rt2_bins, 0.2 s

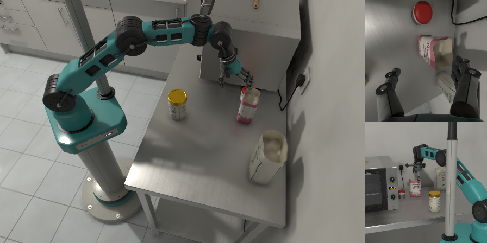R 345 618 1088, 29 27 -92, 70 59 40, 99, tips 0 -58 121, 19 57 123, 0 56 123, -19 57 123. Camera 837 69 1795, -51 31 -81, 51 86 1

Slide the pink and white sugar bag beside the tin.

0 130 131 128 129 128 125 16 128 128 128 128 128 128 128 128 128 128 128 128
